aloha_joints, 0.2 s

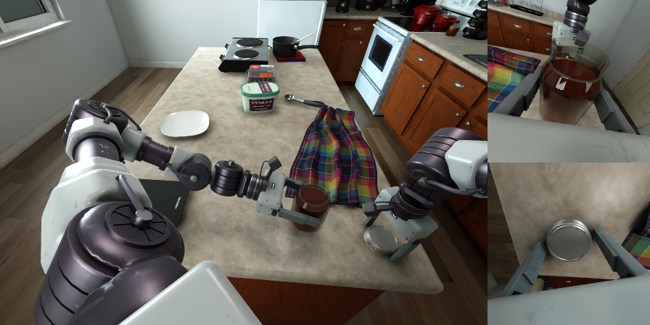R joints 107 -13 -133 67 -51 33 -159, 559 59 926, -1 0 -100, 43 90 0, 88. L joints 49 83 -89 125 14 14 -120, 452 202 1010, 56 -81 -17, -82 -57 0, 82. Torso joints 737. Camera 109 66 1454, 47 56 -68, 76 -65 0
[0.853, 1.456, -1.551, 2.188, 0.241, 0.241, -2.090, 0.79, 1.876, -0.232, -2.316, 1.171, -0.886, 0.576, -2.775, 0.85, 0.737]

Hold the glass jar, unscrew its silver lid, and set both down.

[0.817, 1.523, -1.544, 2.128, 0.332, 0.260, -2.035, 0.70, 1.930, -0.222, -2.296, 1.195, -0.903, 0.607, -2.773, 0.85, 0.737]
